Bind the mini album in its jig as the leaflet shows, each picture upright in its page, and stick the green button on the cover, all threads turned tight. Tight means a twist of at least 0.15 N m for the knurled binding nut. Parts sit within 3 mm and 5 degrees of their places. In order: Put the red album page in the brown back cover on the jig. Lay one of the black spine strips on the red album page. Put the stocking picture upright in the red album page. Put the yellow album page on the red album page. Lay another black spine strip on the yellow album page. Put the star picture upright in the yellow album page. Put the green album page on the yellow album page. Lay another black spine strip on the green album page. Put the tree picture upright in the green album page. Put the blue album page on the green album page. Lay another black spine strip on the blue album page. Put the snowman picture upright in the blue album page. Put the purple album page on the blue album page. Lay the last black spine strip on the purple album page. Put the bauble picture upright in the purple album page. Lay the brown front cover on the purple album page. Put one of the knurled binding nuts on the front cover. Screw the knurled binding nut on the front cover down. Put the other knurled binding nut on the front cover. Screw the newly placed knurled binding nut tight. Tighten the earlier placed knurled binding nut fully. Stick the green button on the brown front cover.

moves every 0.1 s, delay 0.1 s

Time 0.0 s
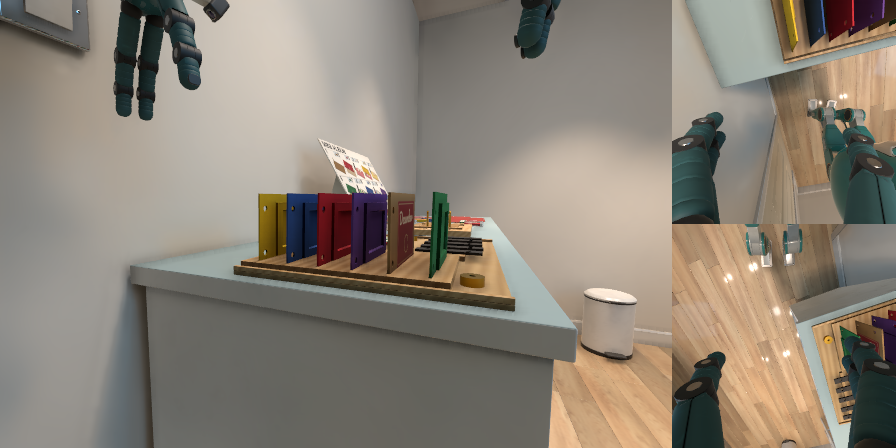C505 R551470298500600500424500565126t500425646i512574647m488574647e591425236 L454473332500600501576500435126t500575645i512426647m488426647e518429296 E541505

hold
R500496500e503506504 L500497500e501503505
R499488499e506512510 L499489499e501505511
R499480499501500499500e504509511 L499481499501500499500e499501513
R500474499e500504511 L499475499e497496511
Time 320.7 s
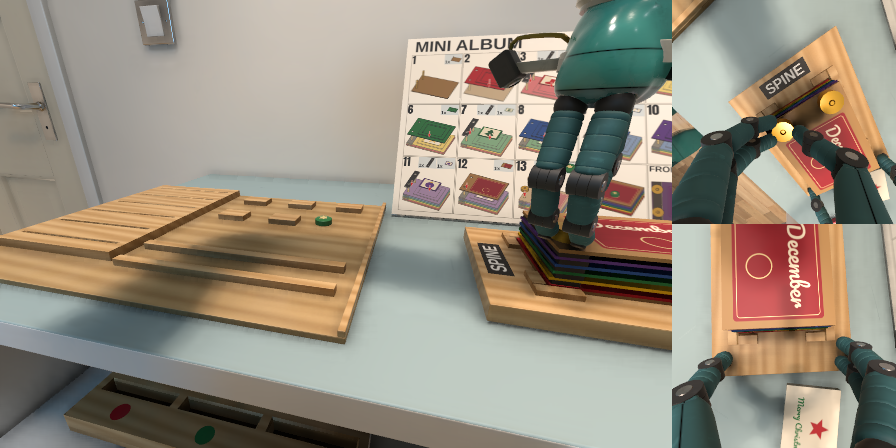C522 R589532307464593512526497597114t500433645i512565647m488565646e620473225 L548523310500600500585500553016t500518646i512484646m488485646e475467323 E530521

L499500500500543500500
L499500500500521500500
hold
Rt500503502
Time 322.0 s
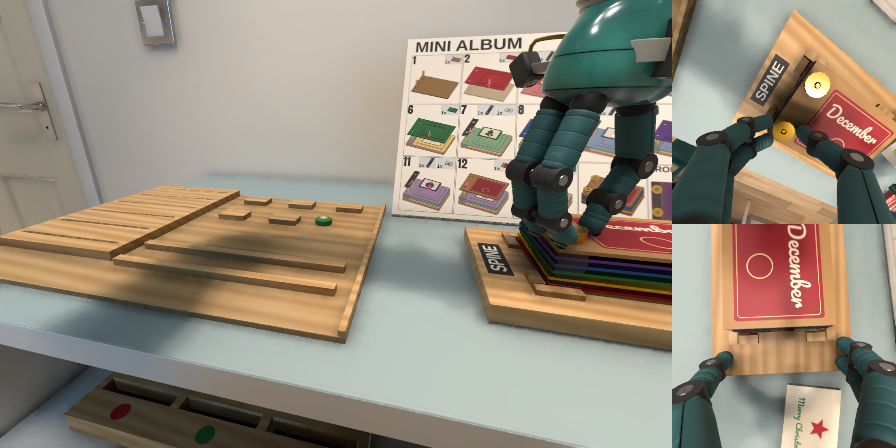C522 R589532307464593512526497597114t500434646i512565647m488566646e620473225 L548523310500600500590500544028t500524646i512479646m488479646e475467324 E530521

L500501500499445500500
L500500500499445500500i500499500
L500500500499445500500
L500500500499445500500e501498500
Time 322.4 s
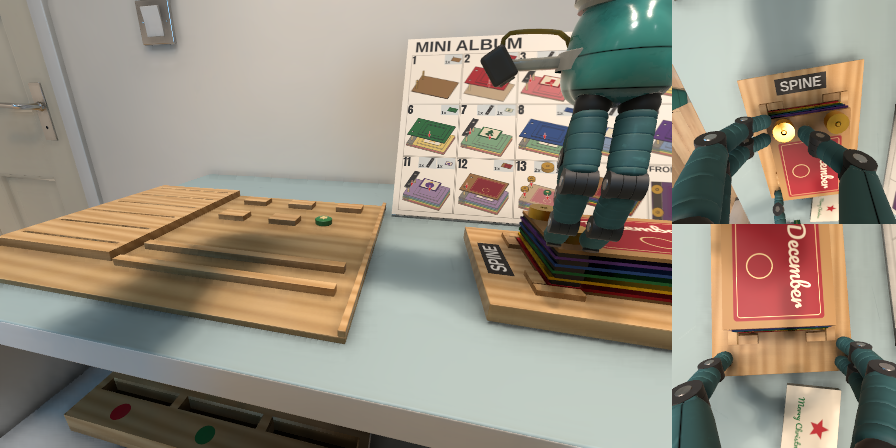C522 R589532307464593512526497596114t500434645i512565647m488565646e620473225 L548523310500600500528500596029t500524645i512478646m488478646e475467324 E530521

L500500501499446500500
L500500501499446500500
L500500500499445500500
Rm500499501 L501501500499445500500e500498500
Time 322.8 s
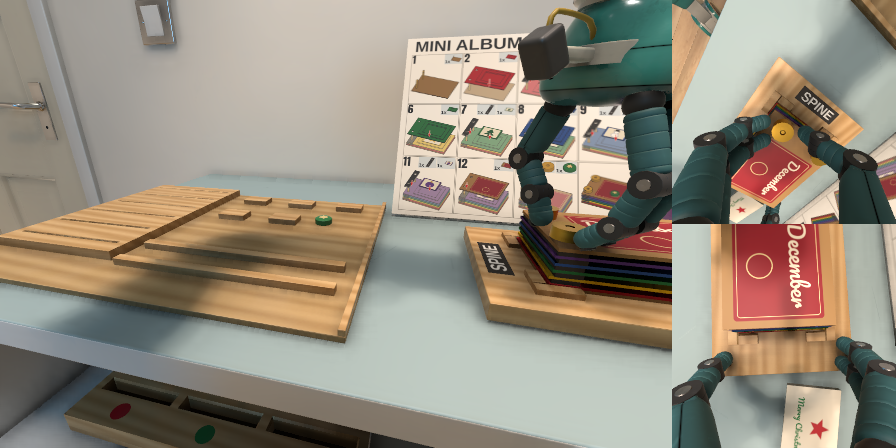C522 R589532307464593512526497596114t500434645i512565647m488565646e620473225 L547523310500600500458500591029t500524645i512478646m488478646e475466324 E530521

L501501500499445500500
Rt500503502 L500500500499445500500
L500500500499446500500
L500500500499446500500e499498500
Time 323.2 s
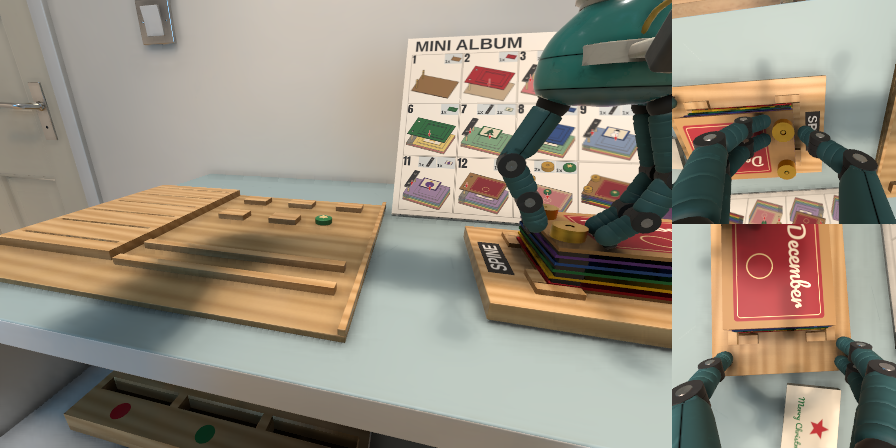C522 R589532307464593512526497596113t500434646i512565647m488565647e620472225 L547523310500600500402500520029t500524645i512478646m488478646e475466324 E530521

L500500500499445500500
L501500500499445499500
Rt500502500 L501501500499445500500e499499500
L500500500499445500500
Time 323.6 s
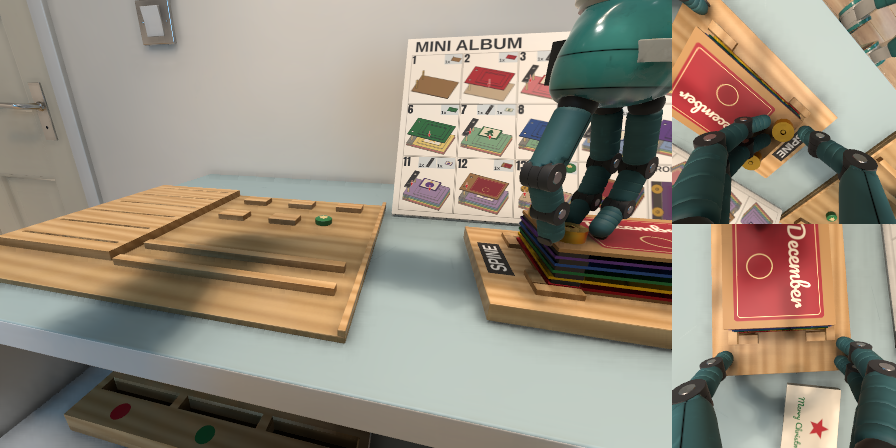C522 R589532307464593512526497597113t500434646i512565647m488565647e620473225 L547523310500600500419500441029t500524645i512478646m488478646e475466324 E530521

Rm500500499 L501500500499445500500
L500501500499445500500
L500500500499446500500e500497500
L501500500499446500500
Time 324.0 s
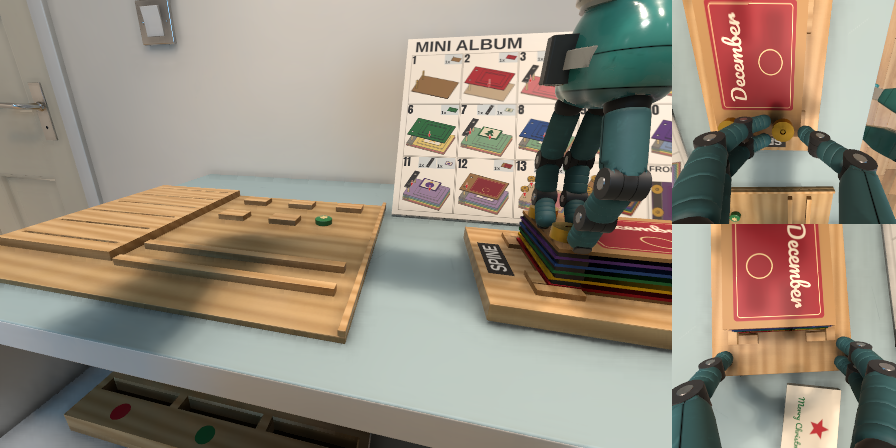C522 R589532307464593512526497597113t500434646i512565647m488565646e620473225 L547523310500600500488500401029t500524645i512478646m488478646e475465323 E530521

L501500500499445500500
L501501500499445500500
L501500501499445500500e500498500
L500500501499445500500
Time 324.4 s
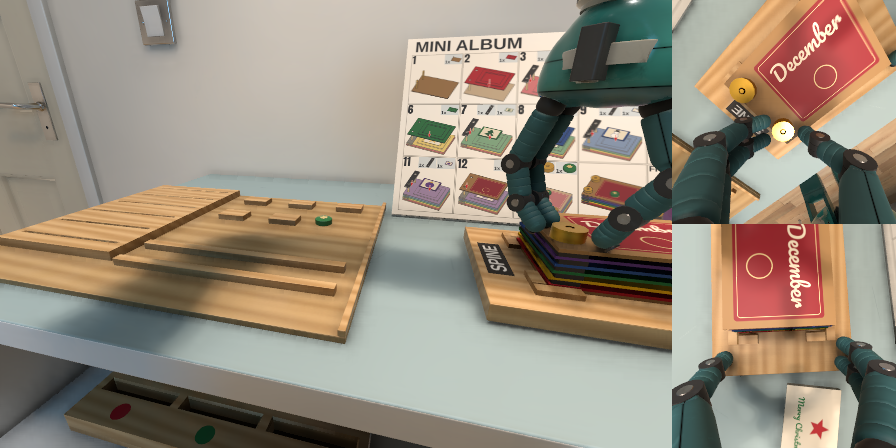C522 R589532307464593512526497597113t500434646i512565647m488565646e620473225 L548523310500600500557500418029t500524645i512478646m488478646e475465323 E530521

Rm500500501 L500500501500458500500
L500501500500480500500
hold
Rt500501500
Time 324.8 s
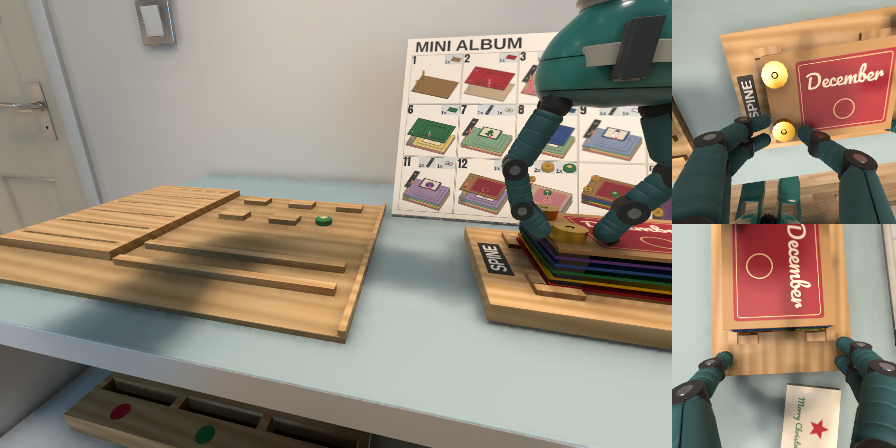C522 R589532307465593512526497596114t500434645i512565647m488565647e620473225 L548523310500600500589500455029t500524645i512478646m488478646e475465323 E530521

hold
Lt500495500i500505500m500505500
hold
Rt500502501 Lt500495500i500505500
Lt500501500i500505500m500505500
Rm500500499 Lt500501500i500505500m500505500
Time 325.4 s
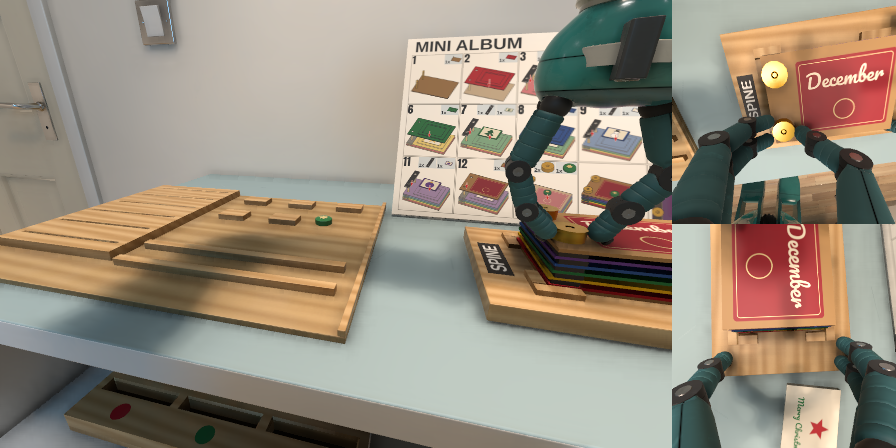C522 R589532307465593513526497596114t500434645i512565647m488565647e620473225 L548523310500600500589500454021t500520646i512482646m488482646e475465323 E530521

Li500505500
Li500502500m500499500
L501500500t500496499i500502499m500502499
Lt500493498i500503498m500504498
Lt500495499m500504499
Rm500500501 L501500500500512500500i500503499
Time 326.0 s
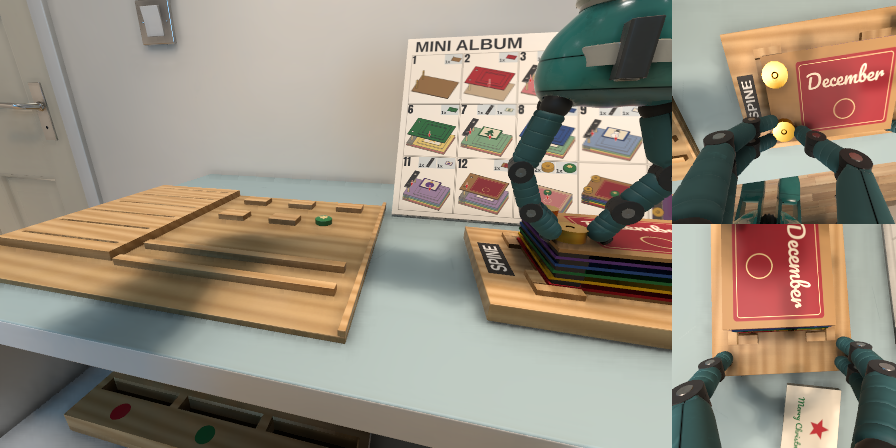C522 R589532307464593512526497597114t500434646i512565647m488565646e620473225 L548523310500600500589500454017t500520645i512485646m488485646e475465323 E530521

L501500500500534500500t500497499
L500500500501550500500e500498500
L500500500501555500500i500504499
L500500500501555500500t500496499
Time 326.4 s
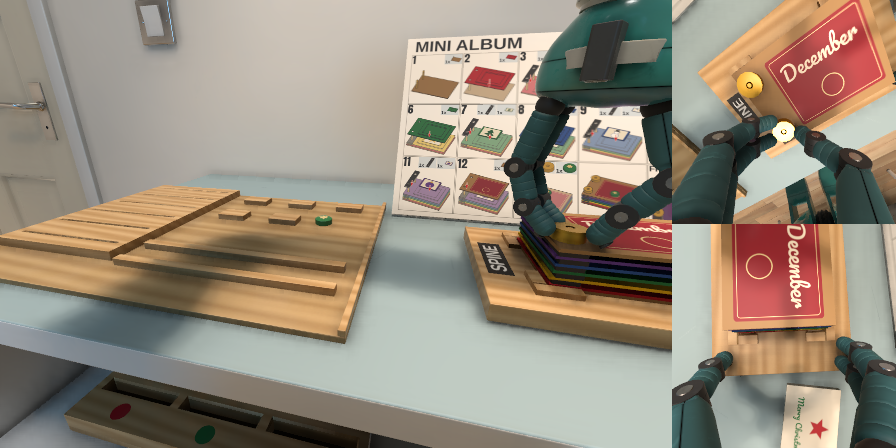C522 R589532307465593512526497596114t500434646i512565647m488565647e620473225 L548523310500600500543500410018t500520645i512485647m488485647e475465323 E530521

L500500500501555500500i500505499m500504499
L500500499501556500500t500495498i500505498
L500500499501556500500e500498500
L500500500501555500500m500505498
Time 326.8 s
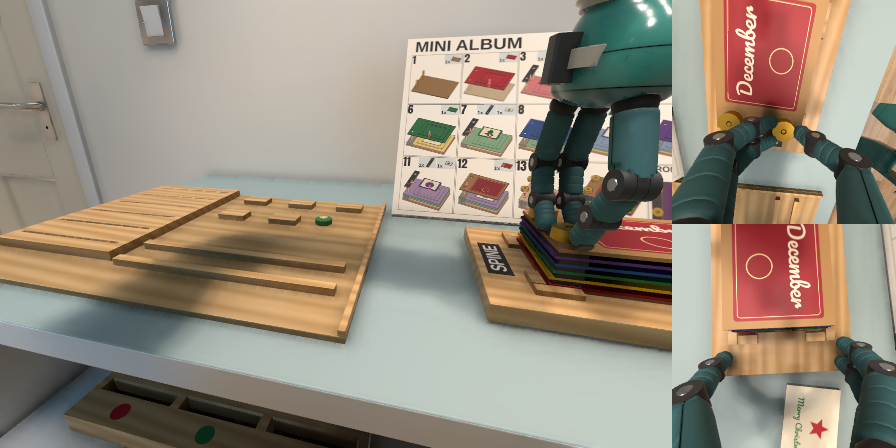C522 R589532307464593512526497596114t500434646i512565647m488565647e620473225 L548523310500600500472500404017t500519645i512485647m488485647e475466323 E530521

L500500500501555500500
Rm500500499 L500500500501556500500
L500500500501556501500
L500500500501555501500e501498500
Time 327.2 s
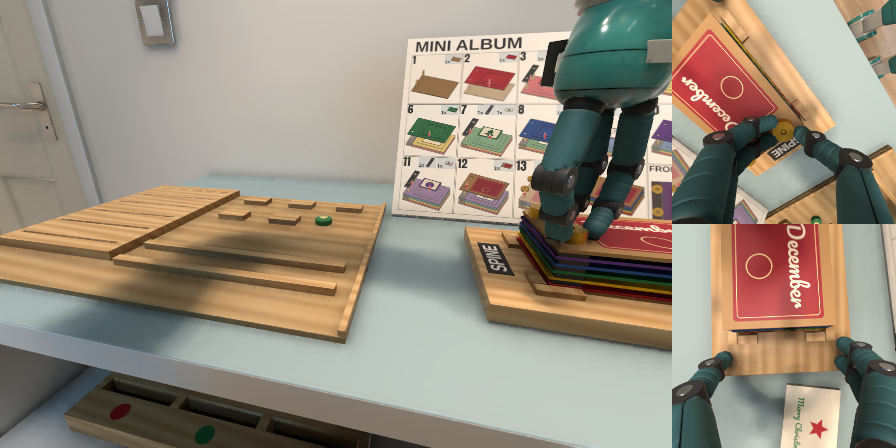C522 R589532307464593512526497596114t500434646i512565647m488565646e620473225 L548523310500600500406500466017t500519645i512485646m488485647e475466323 E530521

L500500500501555500500
L500500500501555500500
Rm500500501 L500500500501556500500
L500500500501556500500e500498499
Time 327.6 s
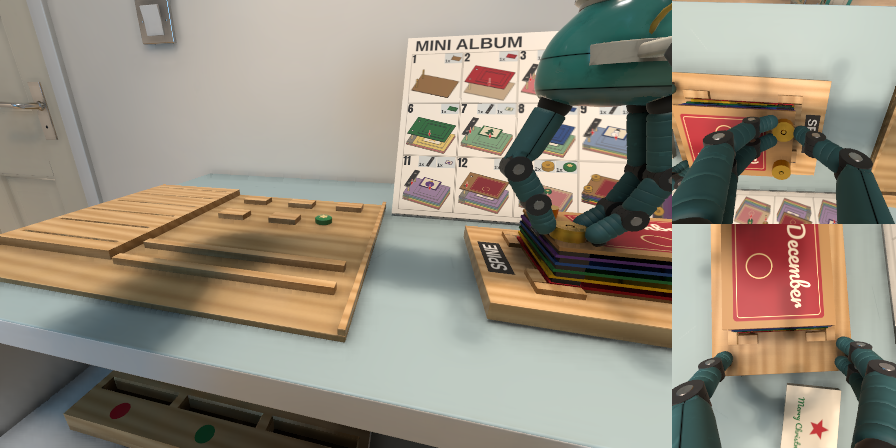C522 R589532307464593512526497597114t500434646i512565647m488565646e620472225 L548523310500600500412500547017t500519645i512485646m488485647e475466324 E530521

L500500500501555500500
L500499500501555501500
L500500500501556501500
L500500500501555500500
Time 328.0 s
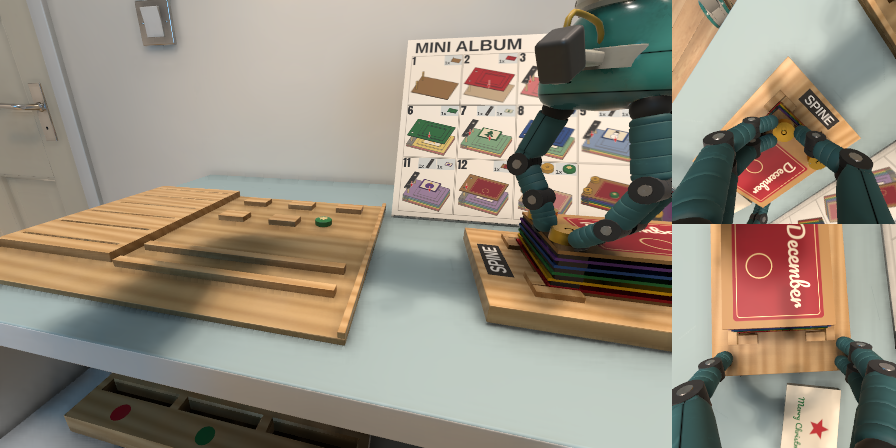C522 R589532307464593512526497596114t500434646i512565647m488565647e619473225 L548524310500600500466500594017t500520645i512486646m488485646e475466323 E530521

L500500500501555500500e500498501
L501500501501555500500
L501499500501555500500
Rm500499500 L501499500501556500500
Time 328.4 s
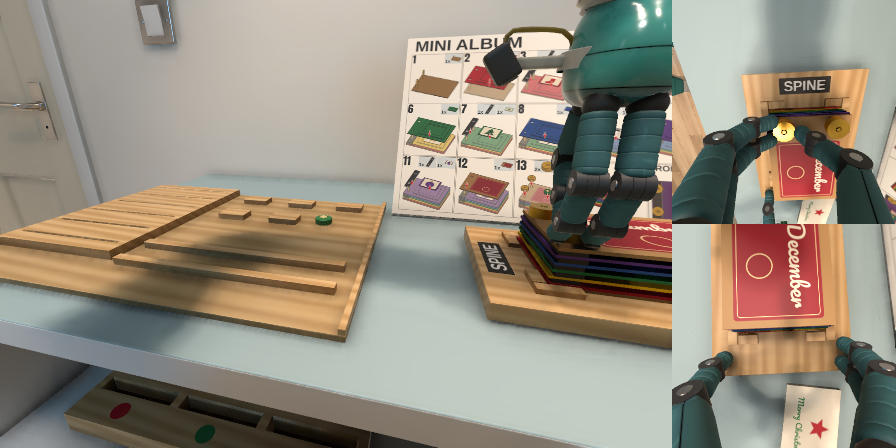C522 R589532307464593512526497596114t500434646i512565647m488565647e620472225 L548523310500600500555500583017t500520645i512486646m488486646e475466324 E530521

L501500500501556500500
L500500500501555500500e500498500
L500499500501555500500
L501499500501543500500
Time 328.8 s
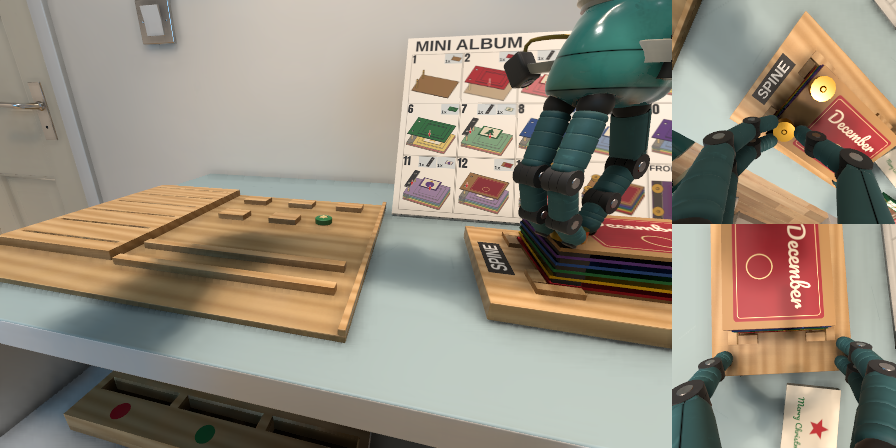C522 R589532307464593512526497597114t500434646i512565647m488565647e620472225 L548523310500600500597500525017t500520645i512486646m488486646e475466323 E530521

L501500500500521500500
hold
hold
L500499500500499500500t500496499i500503499m500503499
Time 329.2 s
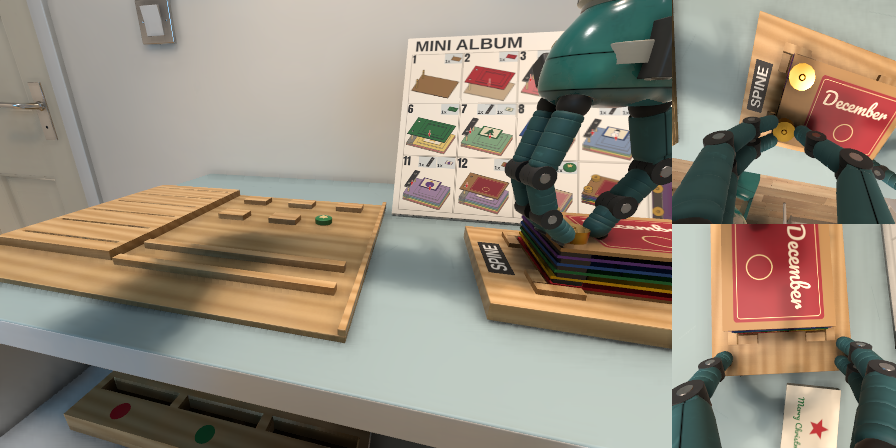C522 R589532307464593512526497597114t500434646i512565647m488565647e620472225 L548523310500600500600500496017t500520645i512486646m488486646e475467323 E530521

L500499500500498500500t500499500i500501500m500501500
L500500500500496500500t500501500i500499500m500499500
L500500500500491500500t500502500i500498500m500498500
L500500500499474500500t500503500i500496500m500497500
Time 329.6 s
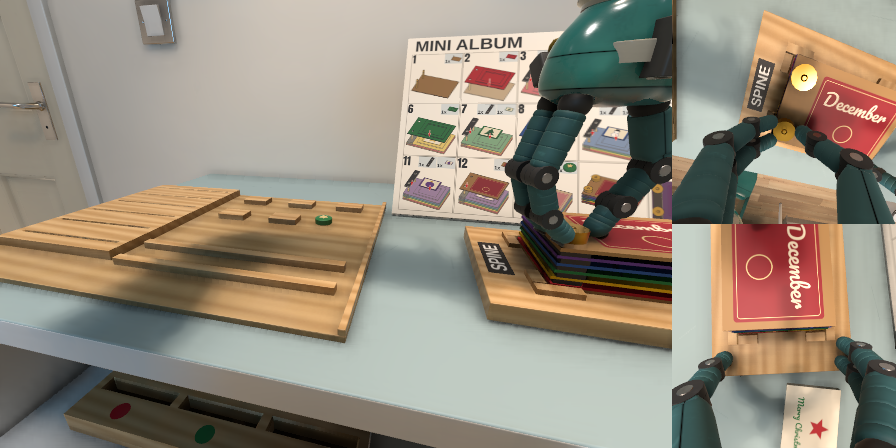C522 R589532307464593512526497597114t500434646i512565647m488565647e620472225 L548523310500600500600500504020t500521645i512485646m488484647e475467323 E530521

L500500501499455500500t500503500i500496500m500496500e500497500
L500501501499447500500t500501500i500495500m500494500
L500500501499446500500i500496500
Rt500503500m500499499 L500500500499446500500i500497500
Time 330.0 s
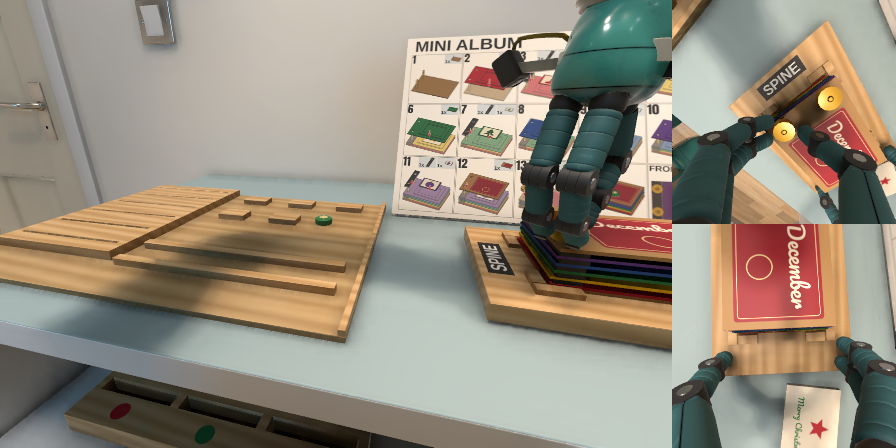C522 R589532307464593512526497596114t500434646i512565647m488565647e620473225 L548523310500600500572500570027t500524645i512480646m488479647e475466324 E530521

L501500500499445501500e501498499
L500501500499445501500i500499500
L500500500499445500500
Rm500501501 L500501500499446500500
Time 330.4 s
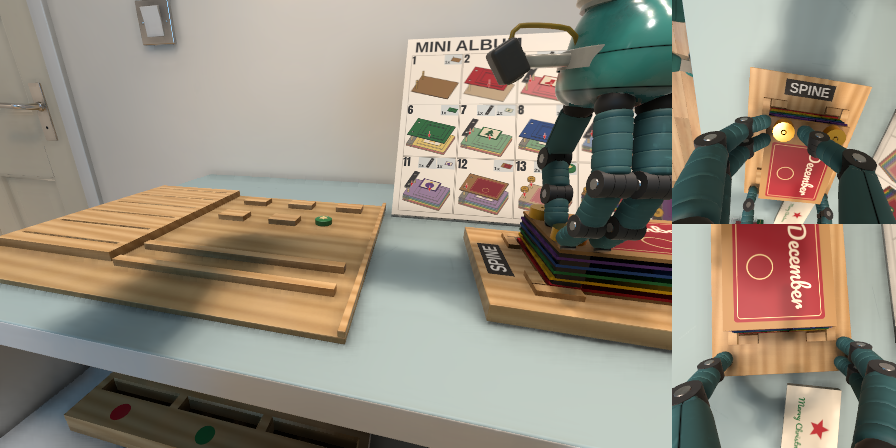C522 R589532306464593512526497596113t500434645i512565647m488564646e620473225 L548523310500600500507500600029t500523645i512478646m488478647e475466323 E530521

Rt500502501 L500500501499446500500e499498500
L500500500499445500500
L500500500499445500500
L500501500499446500500e500499501
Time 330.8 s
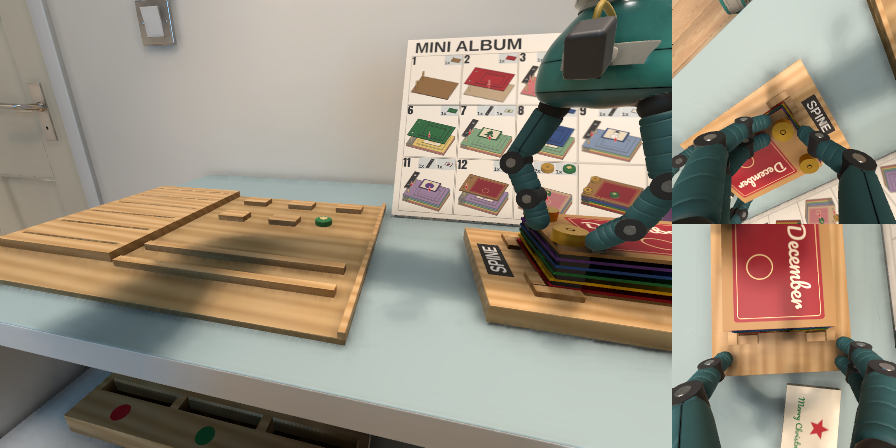C522 R589532307464593512526497596114t500434645i512565647m488565647e620473225 L548524310500600500425500566029t500523645i512478646m488478647e475467323 E530521

Rt500503501 L500500500499445500500
L500500500499445500500
L501500500499446500500
Rt500503502m500499500 L501501500499446500500e500498499
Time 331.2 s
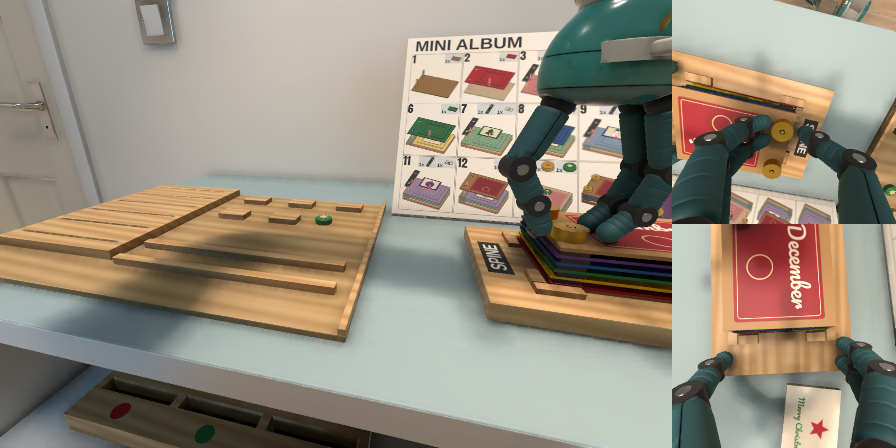C522 R589532307464593512526497596114t500434645i512565647m488566647e620472225 L547523310500600500400500499029t500523645i512478646m488478647e475466324 E530521

L500500500499445500500
L500499500499445500500
L500501500499445500500
L501500500499445500500e501497500
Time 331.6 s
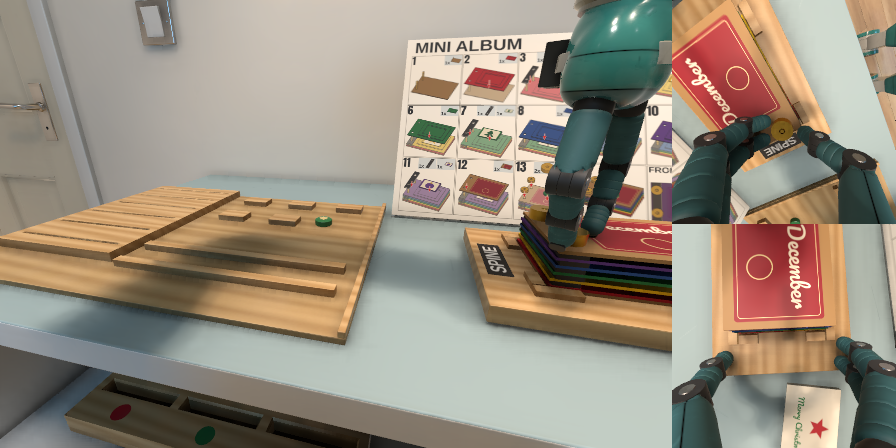C522 R589532307464593512526497597113t500434646i512565647m488565647e619473225 L548524310500600500441500419029t500523645i512478646m488478647e475466323 E530521

Rt500502500 L501500500499446500500
L501500500499446500500
Rm500501500 L501501500499445500500
L501501501499445500500e501498500
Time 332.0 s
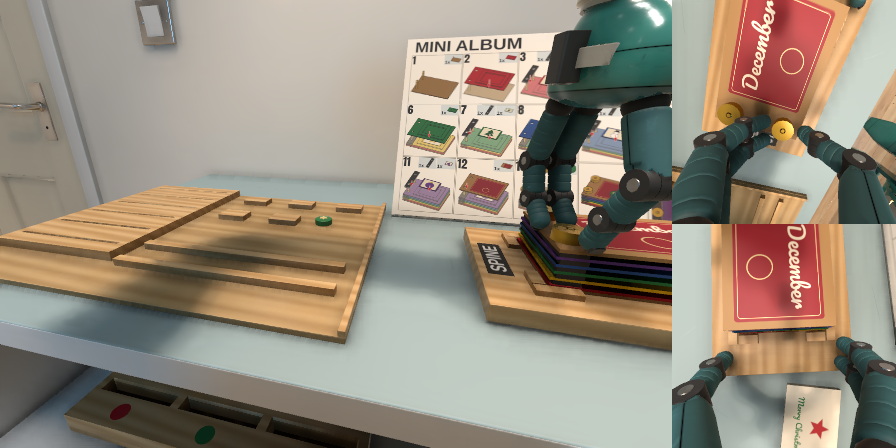C522 R589532307464593512526497597113t500434646i512565647m488565647e620473225 L548523309500600500519500402029t500523645i512478646m488478647e475466323 E530521

L500500501499446500500
L500500501499445500500
L501500500499449500500
L501500500500468500500
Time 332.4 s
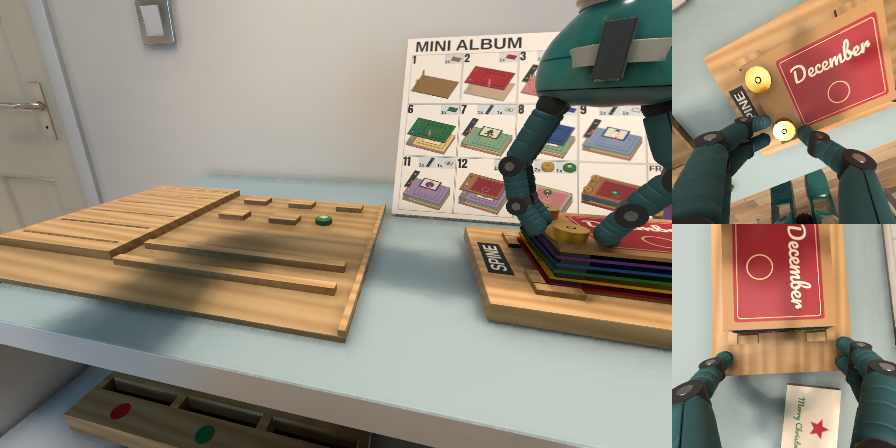C522 R589532307464593512526497597114t500434646i512565647m488566647e620473225 L548523310500600500584500446029t500523645i512478646m488478647e475465323 E530521

Rt500502500m500499500
hold
Rt500501500
Lt500496500i500504500m500504500
Rt500502501 Lt500495500i500505500m500505500
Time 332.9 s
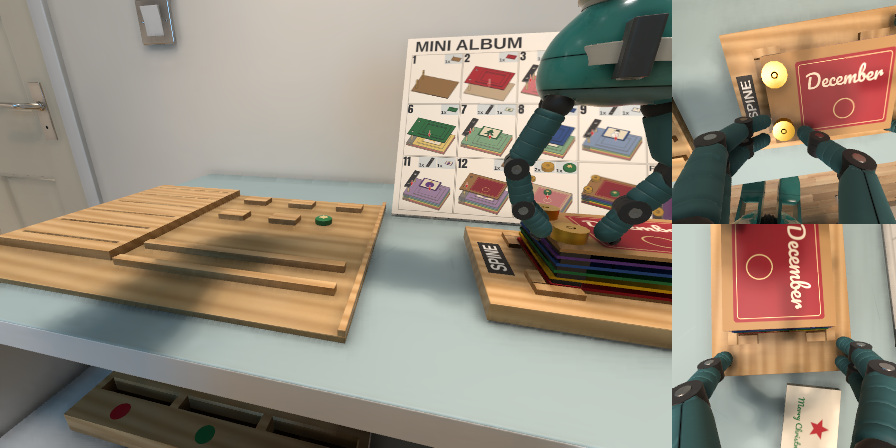C522 R589532307464593512526497596114t500433645i512565647m488565646e620473225 L548523310500600500589500454027t500523645i512478646m488478647e475465323 E530521

Lt500495500m500505500
Lt500495500i500505500m500505500
Lt500500499i500505500m500505500
Lt500501500i500505500m500505500
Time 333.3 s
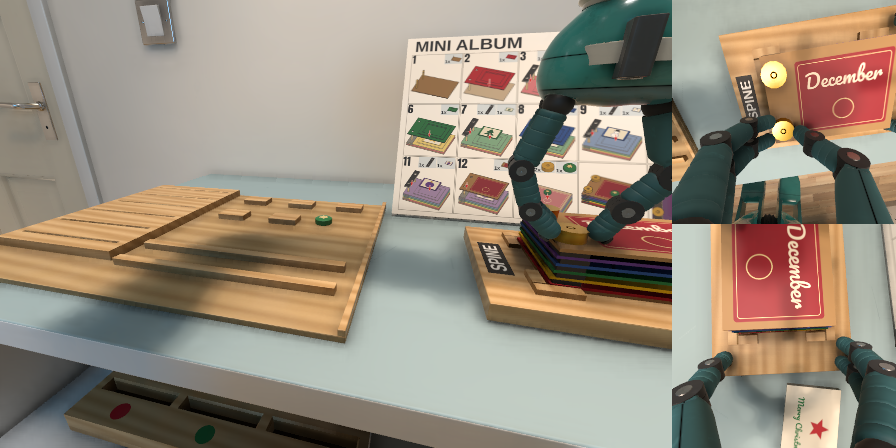C522 R589532307464593512526497596114t500434645i512565647m488565646e620473225 L548523310500600500589500454018t500519646i512484647m488484647e475465323 E530521

Li500499500m500505500
Lt500497499i500501499m500501499
Lt500493498i500503499m500502499
Lt500495498m500501499
L500501500500503500500t500496499m500502499
L500501500500522500500m500503499e500497500
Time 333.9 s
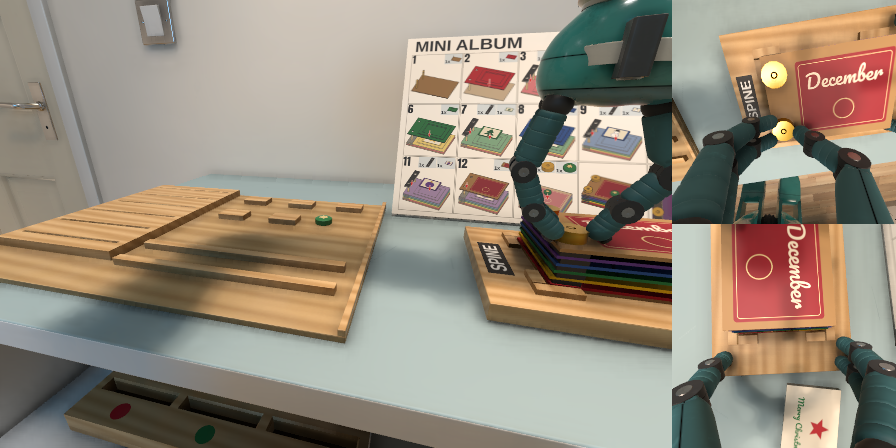C522 R589532307464593512526497596114t500434645i512565647m488565646e620473225 L548523310500600500588500453016t500518645i512485647m488485647e475465323 E530521

L500500500500543501500
L500500500501552501500
Rm500499501 L500500500501553500500
Rt500503501 L500500500501554500500t500496499
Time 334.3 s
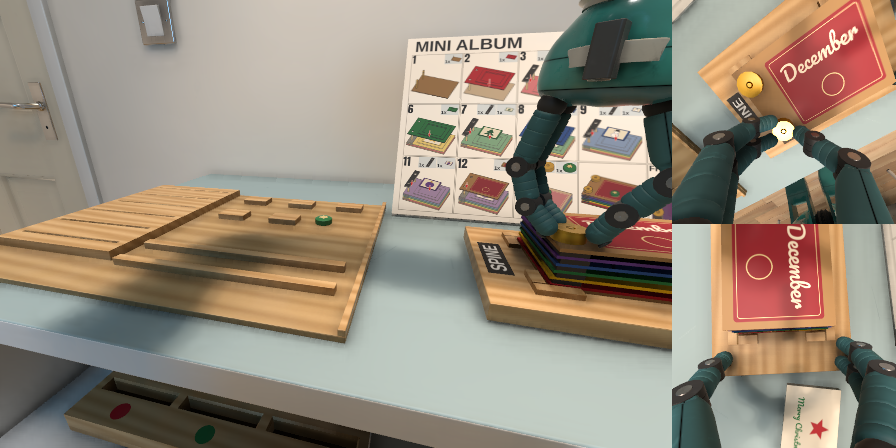C522 R589532307464593512526497596114t500434645i512565647m488565646e620473225 L548523310500600500544500410016t500518645i512485647m488486647e475465323 E530521

L499500500501554500500t500495498i500504498e499499500
L500500500500554500500i500505498m500504498
Rm500499500 L500500500500554500500
L500501500501554500500
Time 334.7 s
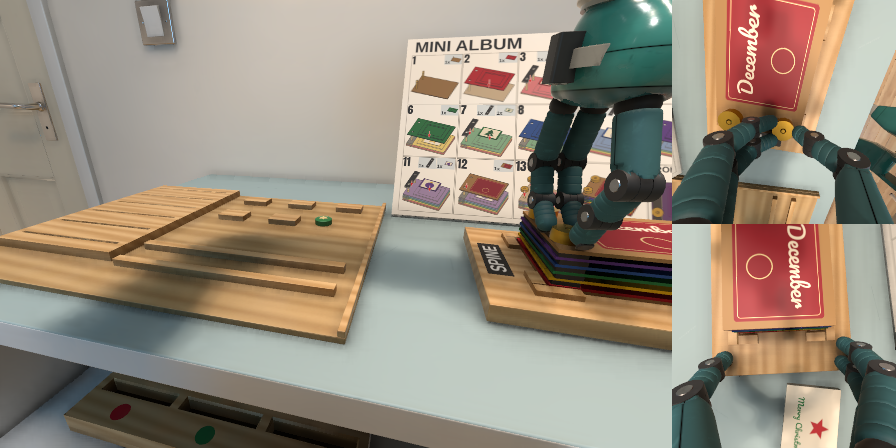C522 R589532307465593513526497596114t500434645i512565647m488565647e620473225 L548523310500600500465500406015t500517645i512485646m488486647e475466323 E530521

L500500500501554500500e500498500
L500500500501554500500
L500500500501554500500
L500500500501554500500
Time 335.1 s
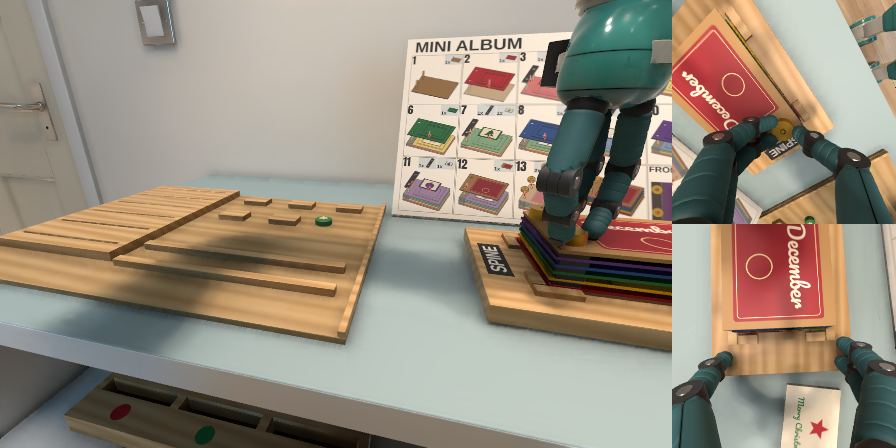C522 R589532307464593512526497596114t500434645i512565647m488565647e620473225 L548523310500600500408500461015t500517645i512485646m488485646e475466323 E530521

Rm500499500 L500500500501554500500
L500500500501553500500e500498500
L500500500501553500500
L500500500501554500500
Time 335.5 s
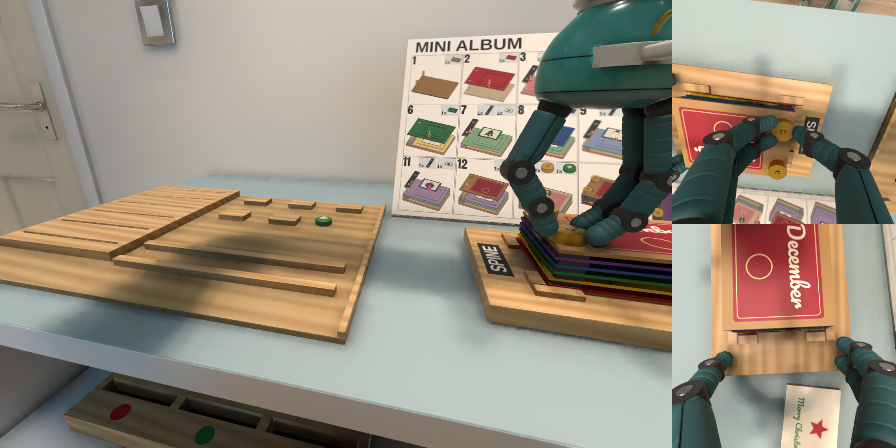C522 R589532307464593512526497596114t500434645i512565647m488565647e620473225 L548523310500600500408500539015t500517645i512485646m488485646e474466323 E530521

L500500500501554501500
L501500500501554501500
L501500500501554500500e500498500
L500500500501554500500
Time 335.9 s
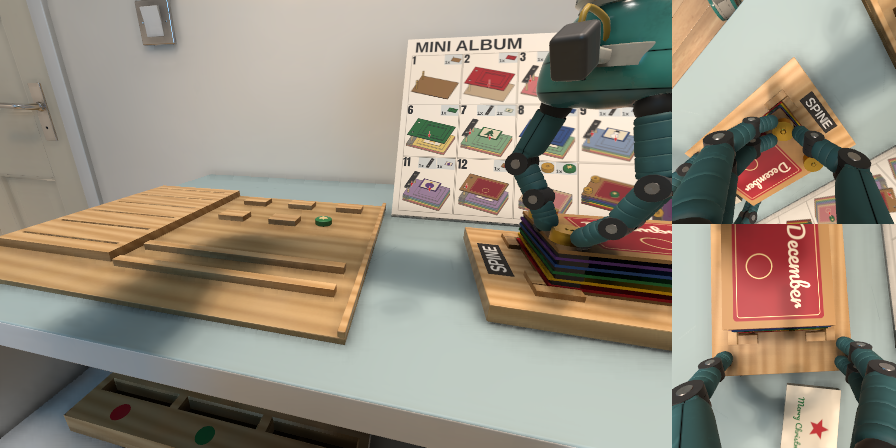C522 R589532307464593512526497596114t500434645i512565647m488565647e620473225 L548524310500600500466500594015t500518645i512486646m488486646e475466323 E530521

L500500500501550500500t500497499i500503499m500503499
L500500500500531500500
L500500500500511500500
L500500500t500496499m500502500
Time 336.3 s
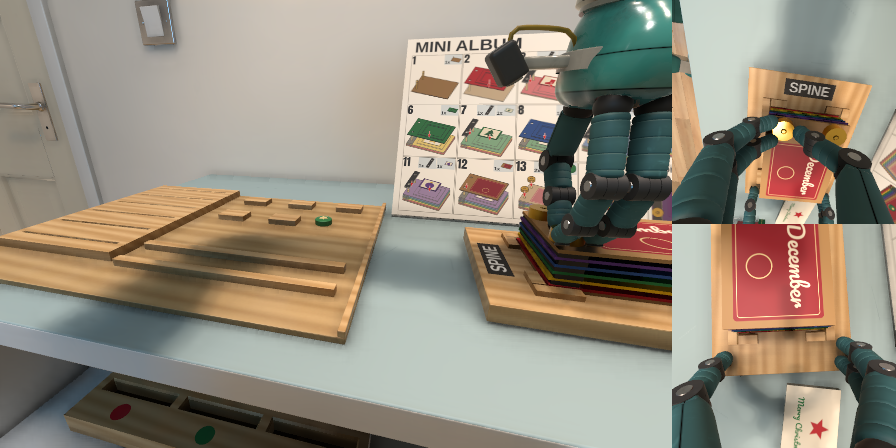C522 R589532307464593512526497597114t500434645i512565647m488565647e620473225 L548523310500600500521500598016t500518645i512485646m488486646e475467323 E530521

Lt500495499
L500500500500501500500t500492498i500505498m500504499
L500500500500506500500t500486495i500511496m500510496
L500500500500513500500t500479490i500516493m500516493
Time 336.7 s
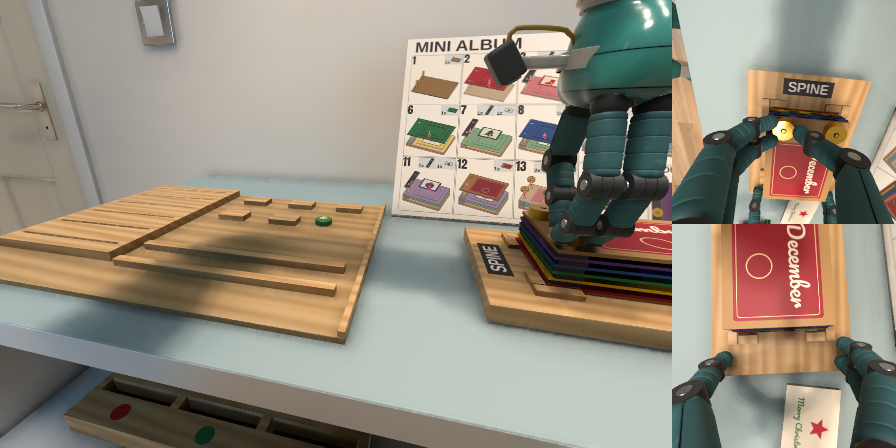C522 R589532307464593512526497597114t500434645i512565647m488565647e620473225 L548523310500600500526500596014t500518645i512486646m488487646e475467323 E530521

L500501500500526500500t500478490i500517493
L500501500500537500500
Rt500503501 L500503500501541501500t500487494i500512495m500511495e501498500
L500503500501542501500i500513495m500512495
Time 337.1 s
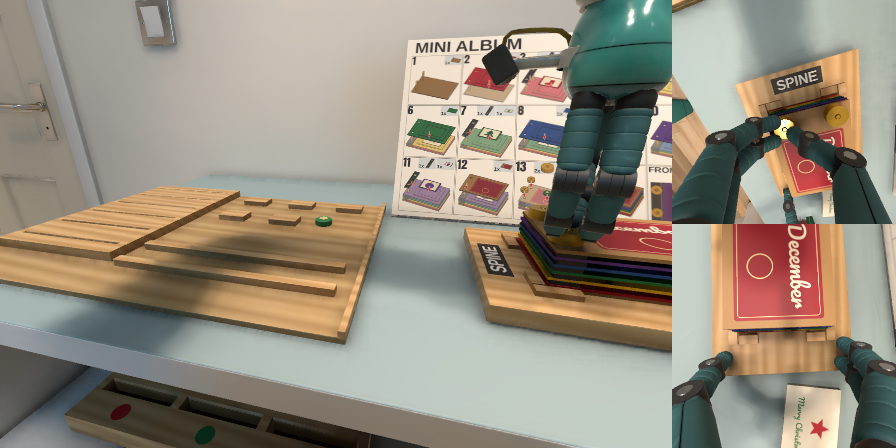C522 R589532307464593512526497597113t500434646i512565647m488565647e620473225 L548523310500600500568500573005t500511643i512489645m488490645e475466323 E530521

L500503500501542500500t500486493
Rm500501500 L500503500500543500500t500485493i500514494m500513494
L501503500500543501500
L501503500501540501500
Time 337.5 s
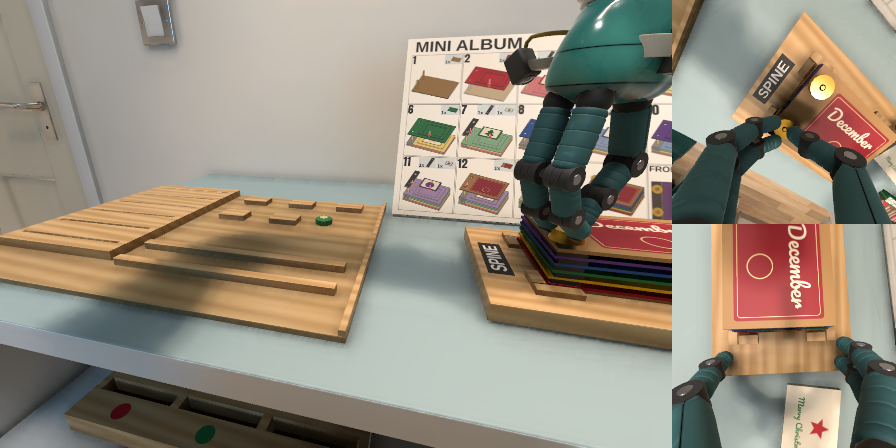C521 R585527308464593512526497597113t500434646i512565647m488565647e616468227 L544518311500600500598500518005t500511643i512489645m488490645e471462325 E530521

L501503500500528500500
Rm500499500 L501503500500515500500
Rt500502501 L501503500500506500500
hold
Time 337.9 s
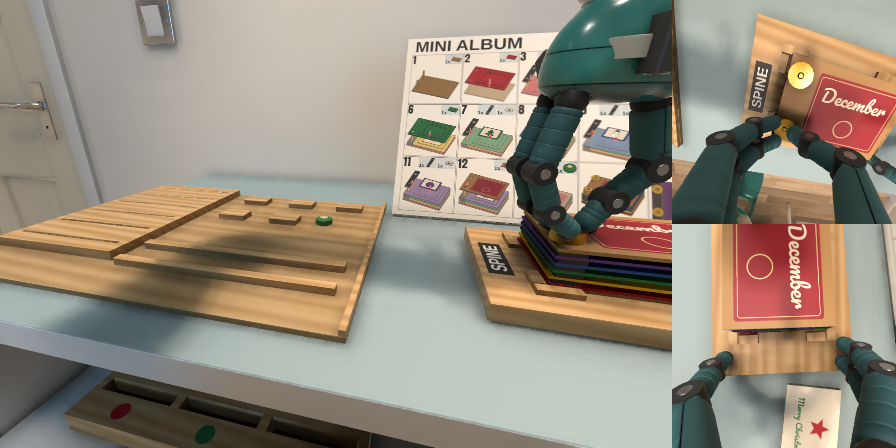C521 R585527308464593512526497597113t500434646i512565647m488565647e616468227 L544518311500600500600500492005t500511643i512489645m488490645e471462325 E530521

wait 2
Lt500487494i500512495m500511495
L501503499500499500500t500497498i500503498m500502498
Rt500502500 L501503499500497500500t500508502i500493501m500491501
L501503500499492500500t500512502i500489501m500488501e501498500
